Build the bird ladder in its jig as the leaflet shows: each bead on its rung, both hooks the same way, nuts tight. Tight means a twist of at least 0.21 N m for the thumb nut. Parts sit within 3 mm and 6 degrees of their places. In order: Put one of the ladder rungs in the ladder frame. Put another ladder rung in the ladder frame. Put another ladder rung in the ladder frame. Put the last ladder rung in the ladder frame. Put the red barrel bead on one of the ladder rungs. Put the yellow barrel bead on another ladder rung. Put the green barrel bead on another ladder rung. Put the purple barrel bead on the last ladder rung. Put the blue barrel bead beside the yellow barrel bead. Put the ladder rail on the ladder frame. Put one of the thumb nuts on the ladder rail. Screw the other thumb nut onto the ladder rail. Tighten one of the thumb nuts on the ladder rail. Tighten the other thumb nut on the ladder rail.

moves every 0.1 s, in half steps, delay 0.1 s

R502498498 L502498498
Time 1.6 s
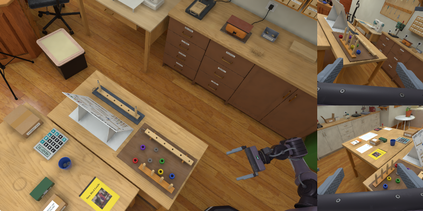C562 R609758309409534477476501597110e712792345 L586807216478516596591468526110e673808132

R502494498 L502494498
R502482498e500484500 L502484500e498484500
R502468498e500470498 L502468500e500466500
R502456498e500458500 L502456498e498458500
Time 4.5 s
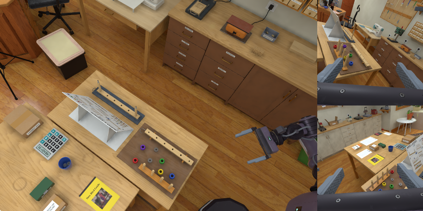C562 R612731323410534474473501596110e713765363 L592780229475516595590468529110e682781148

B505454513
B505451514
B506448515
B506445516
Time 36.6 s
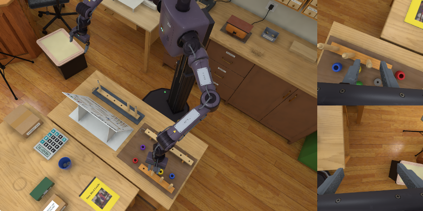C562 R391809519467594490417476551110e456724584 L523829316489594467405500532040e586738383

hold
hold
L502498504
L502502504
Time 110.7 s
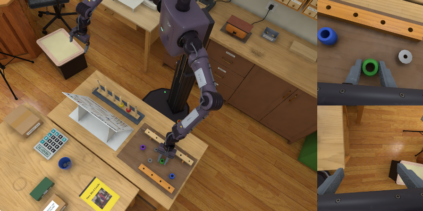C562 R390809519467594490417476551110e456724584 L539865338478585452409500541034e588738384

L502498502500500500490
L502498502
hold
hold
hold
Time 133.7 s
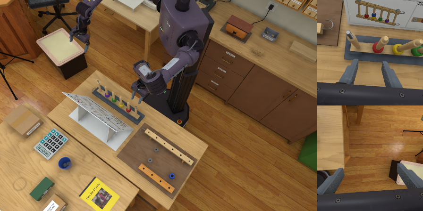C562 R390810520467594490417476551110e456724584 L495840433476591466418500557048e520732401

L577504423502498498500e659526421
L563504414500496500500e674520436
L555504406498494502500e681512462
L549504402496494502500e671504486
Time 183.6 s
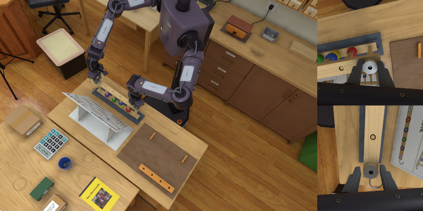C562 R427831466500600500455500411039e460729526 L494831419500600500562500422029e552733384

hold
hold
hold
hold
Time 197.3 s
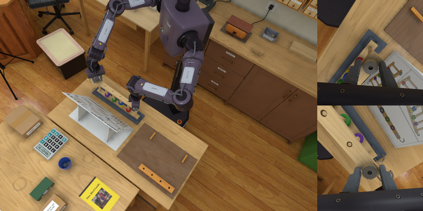C562 R427831466500600500413500452038e461727525 L494832419500600500508500400037e554738383

R502498504500416500500 L502498504500416500500
R502496504500460500500 L502498502500462500500
L502498502500490500500
hold
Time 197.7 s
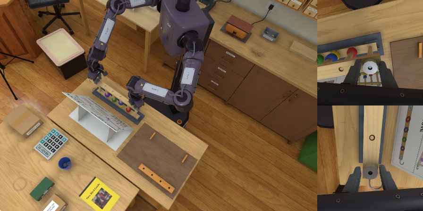C562 R427832466500600500455500411038e462723523 L494832419500600500562500422037e554740384

hold
R502500504500502500463 L500498504500502500463
hold
L502498502
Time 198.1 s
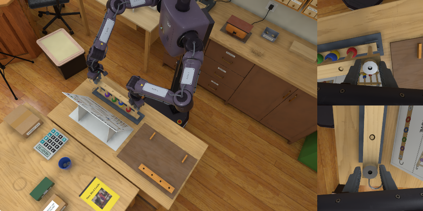C562 R427832466500600500455500411038e462723523 L494832419500600500563500422037e554740384

hold
hold
hold
hold
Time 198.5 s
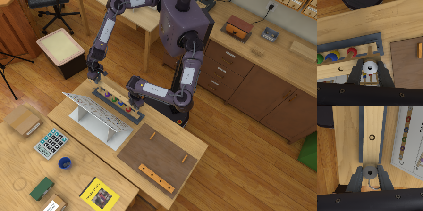C562 R427832466500600500455500411029e462724523 L494832419500600500562500422029e554740384

hold
R502498504500524500500 L502498504500524500500
R504498504500568500500 L502498504500568500500
R502498504500600500500 L502498504500600500500e488488502
R502498504500608500500 L500498504500610500500
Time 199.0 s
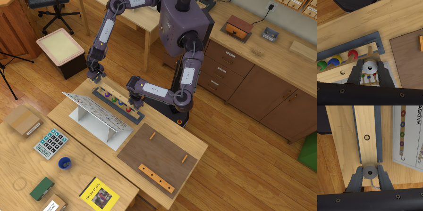C562 R427832466500600500435500424029e462725524 L494832419500600500542500409029e554740384

R504498504500610500500 L500498504500610500500
R504498504500610500500 L500498504500610500500
R504498502500610500500 L500498504500610500500e492490500
R504498502500608500500 L500498504500608500500
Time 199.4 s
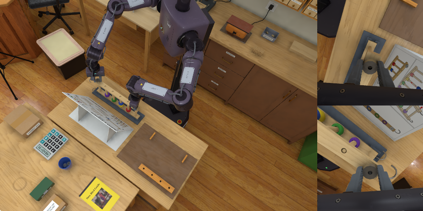C562 R427832466500600500400500508029e460733527 L494832419500600500451500413029e553737384

R504498504500608500500 L500498504500610500500
R502498504500610500500 L500498504500610500500e492486500
R502498504500610500500 L502498504500608500500
R502498504500610500500e504510488 L502498504500610500500
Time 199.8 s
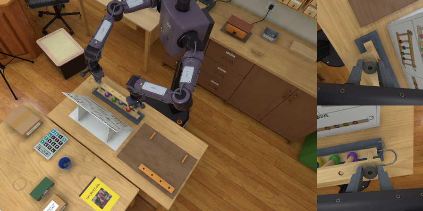C562 R427832466500600500431500572029e460737528 L494832419500600500406500467029e552735384

R502498504502608500500e509500484 L502498504502610500500
R502498504502610500500e509500484 L502498504502610500500
R502498506502610500500e508502490 L502498504500610500500
R502498506502608500500e508502488 L502498504500610500500
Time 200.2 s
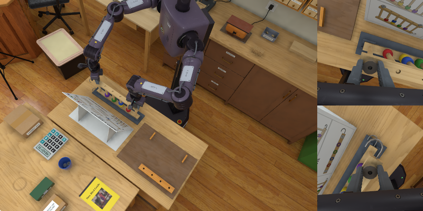C562 R427832465500600500518500598029e460738528 L494832419500600500418500557029e551732384

R502498506502610500500 L502498504500610500500
R504498506502610500500e506504486 L504498504500608500500
R504498506502610500500e506498486 L504498504500608500500
R504498506500610498500e504502488 L504498502500610500500e490486504
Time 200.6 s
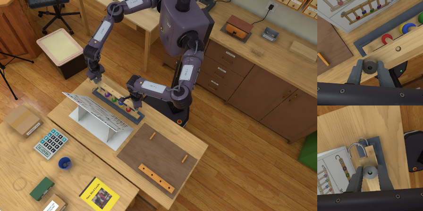C562 R427832465500600500579500562029e460738528 L494832419500600500476500597029e550730384

R504498506500610498500e506504490 L504498502500610500500
R504498506500610500500e504502490 L502498502500610500500
R504498506500610500500e504502490 L502498502500610500500
R502498506500608498500e504504486 L502498502500610500500
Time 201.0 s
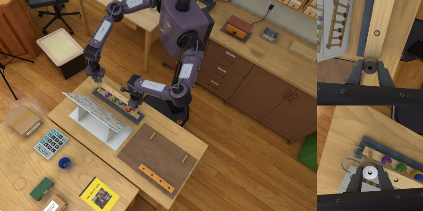C562 R427832465500600500596500473029e460738528 L494832419500600500565500576029e549726384

R502498504500610498500e506504486 L502498502500610500500
R504498504500610500500 L502498502500608500500
R504498504500584500510 L502498502500584500510
R504498504500540500508 L502498502500542500508
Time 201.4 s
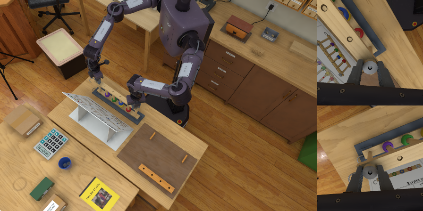C562 R427832466500600500546500411029e460740528 L494832419500600500600500506029e548724385

hold
hold
hold
hold
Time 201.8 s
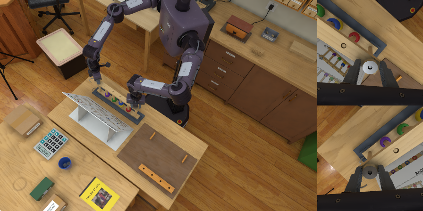C562 R427832465500600500537500407039e460740528 L494832419500600500600500495039e548723385

R502498504500476500500e504484486 L500498502498474500500
R502498504500432500500 L500498502498430500500
R502496504500400500500 L502498502500400500500
R504498504500390498500 L502498502500392500500
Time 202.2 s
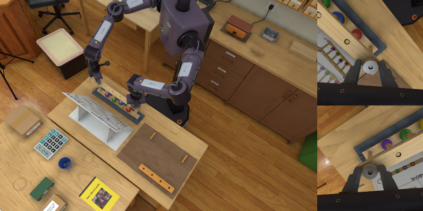C562 R427832466500600500567500425037e460736527 L494832419500600500595500530037e548726384

R504498504500392500500 L502498502500392500500e500512500
R504498504498392500500 L502498504500390500500
R502498506498390500500e504476488 L502498504500390500500
R502498504500390500500 L502498504498390500500
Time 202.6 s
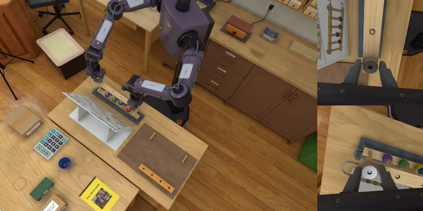C562 R427832466500600500600500499037e460731526 L494832419500600500542500591037e550728384

R502498504500390500500 L502498502498390500500
R504498504500392500500e506502492 L502500502500392500500
R502498504498392500500e502510498 L500498502500390500500e500508498
R500500504498390500500e502506494 L500498504500390500500
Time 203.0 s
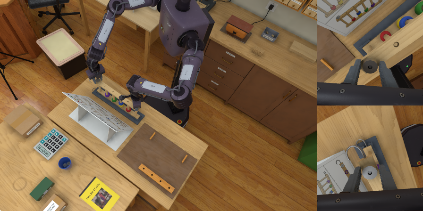C562 R427832466500600501575499566037e461728525 L494832419500600500471500596037e551731384

R500498506498390500500e504502494 L500498504498390500500
R504498504500390500500e506506490 L502498502498390500500
R504498502500392502500e504504490 L502498502500392500500
R504498502498392500500e502506494 L502498502500392500500
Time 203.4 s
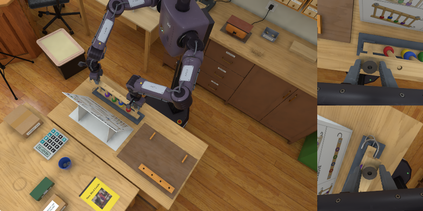C562 R427832466500600500501500600037e461728525 L494832419500600500409500542037e551733384

R502498504498390500500e502504496 L502498502500390500500
R502500506500390500500e502510492 L502498504500390500500
R502498504500390500500e504508490 L502500504500390500500
R502498504498390500500e502504494 L502500502500390500500
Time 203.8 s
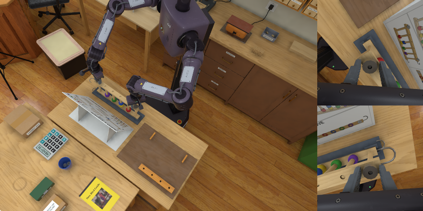C562 R427832466500600500420500560037e461728525 L494832419500600500412500452037e553736383

R502496504498392500500e502504496 L502498502500392500500
R502500504500392500500e506508490 L500498504500392500500
R504500504500390500500e502506490 L502500504500390498500
R502496502498390500500e502498492 L500496502500390500500
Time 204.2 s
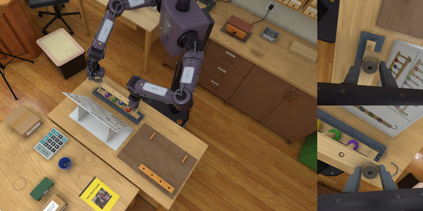C562 R427832466500600500400500492037e461729525 L494832419500600500466500406037e553737383

R502498504500390500500 L502498502500390500500
R502498504500390500500 L502498504500390500500
R502498504500416500500 L502498502500416500500
R504498504500460500500 L502498502500460500500
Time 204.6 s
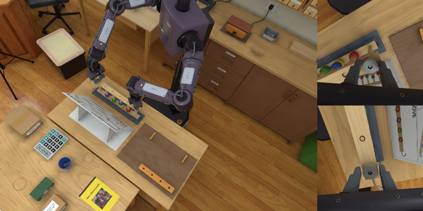C562 R427832466500600500440500420037e462725524 L494832419500600500548500412037e554740384

R502498504
hold
hold
R502498504500502500463 L502498504500502500463
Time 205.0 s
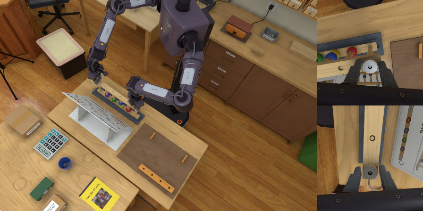C562 R427832466500600500455500411037e462724523 L494832419500600500563500422037e554740384

R502498504
hold
hold
hold
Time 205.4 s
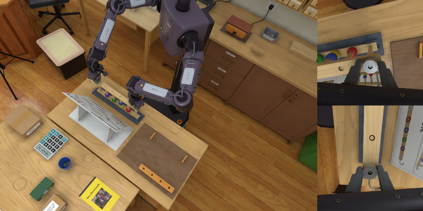C562 R427832466500600500455500411029e462724523 L494832419500600500562500422029e554740384

hold
R502498504498524500500 L502498504498524500500
R502498504498568500500 L502498504498568500500e488490502
R502498504500600500500 L502500502500600500500
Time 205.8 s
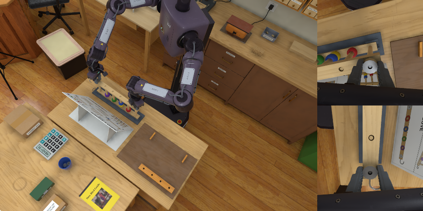C562 R427832466500600500448500414029e462724523 L494832419500600500556500417029e554740384

R502500502500610500500 L502500502500608500500
R502498504500610500500 L502500502500608500500
R502498504500608500500 L502498504500610500500e488488502
R502498504500608500500 L502498504500610500500
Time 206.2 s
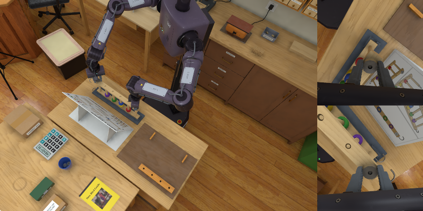C562 R427832466500600500403500477029e461730526 L494832419500600500481500402029e554738384

R502498504500610500500 L502498502500610500500
R502498504500610500500 L502498502500610500500
R502498504500608500500 L502500502500610500500e488486502
R502498504500608500500 L502500504500610502500
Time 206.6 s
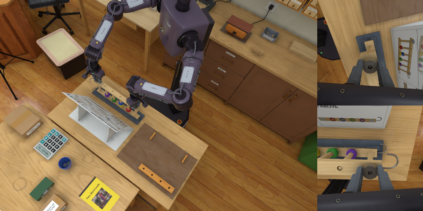C562 R427832466500600500418500557029e460736527 L494832419500600500414500448029e553736384

R502498506500610500500e504512494 L502500504500608502500
R504498506502610500500e506502488 L502500502500610500500
R502498504502610500500e508500486 L502500502500610500500
R502498504502610500500e508500488 L502500502500608500500
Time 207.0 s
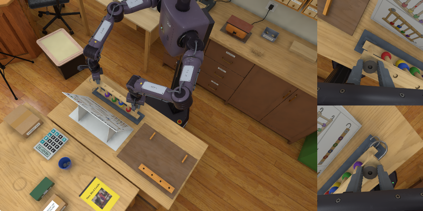C562 R427832466500600500497500600029e460738528 L494832419500600500408500539029e551732384

R502498506502608500500 L502500504500610502500
R504498506502608500500e506506488 L502500504500610502500
R504498506500610500500e504498490 L502498504500610500500
R504498506500610498500e504500488 L502498504500610500500
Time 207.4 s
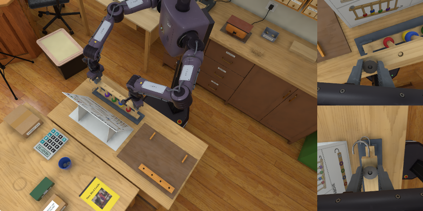C562 R427832466500600500564500577029e460739528 L494832419500600500457500590029e550731384

R504498504500610498500e505504484 L500498504500610500500
R504498506502610498500e508504486 L500498504500610500500
R504498506500610498500e504500488 L500498504500610500500
R504498504500610498500 L500498504500610500500
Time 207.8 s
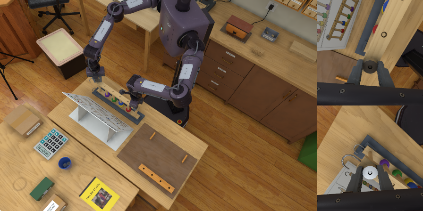C562 R427832466500600500600500504029e460738528 L494832419500600500538500592029e549728384

R504498504500610498500e506506488 L502498504502608500500
R504498504500610500500e504500486 L502498504502610500500
R504498504500610500500 L502498504500610500500
R502498504500584500510 L502498504500584500510
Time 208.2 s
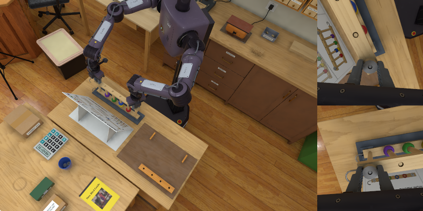C562 R427832466500600500570500428029e460738528 L494832419500600500594500534029e548725385

R502498506500540500508 L502498504500540500508
hold
hold
R504498504 L502500502500500500500
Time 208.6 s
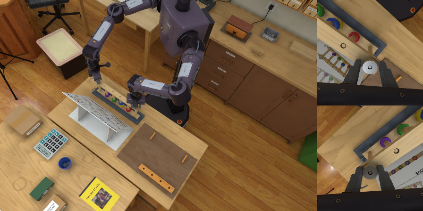C562 R427832466500600500537500407039e460741528 L494832419500600500600500496037e547724385

hold
R504498502500476500500e504486486 L502498502500476500500
R502498502500434500500e505472482 L500498502500434500500e494504500
R502498504500406500500 L502498502500408500500
